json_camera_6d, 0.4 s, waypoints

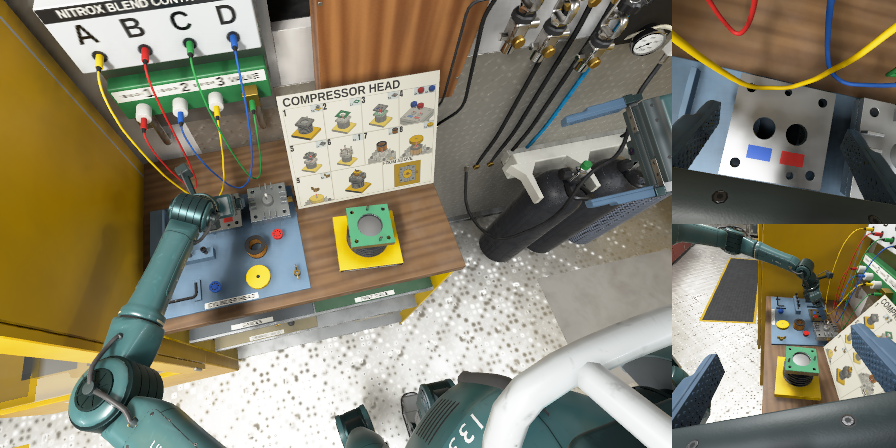R 348 -89 497, -95 24 20, -22 -97 11, 110. L -281 -39 843, -11 -9 99, 98 -20 9, 104. Base. Camera 807, 0 -42 -91
{"right": {"position": [0.348, -0.089, 0.497], "rotation": [-0.224, -0.058, -0.973, -0.220, -0.970, 0.108], "gripper": 0.110}, "left": {"position": [-0.281, -0.039, 0.843], "rotation": [-0.185, -0.977, -0.109, 0.976, -0.195, 0.092], "gripper": 0.104}, "base": [0.000, 0.000, 0.000]}

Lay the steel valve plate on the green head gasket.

{"right": {"position": [0.348, -0.089, 0.497], "rotation": [-0.224, -0.058, -0.973, -0.220, -0.970, 0.108], "gripper": 0.110}, "left": {"position": [-0.281, -0.030, 0.863], "rotation": [-0.184, -0.977, -0.110, 0.977, -0.194, 0.091], "gripper": 0.104}, "base": [0.000, 0.000, 0.000]}
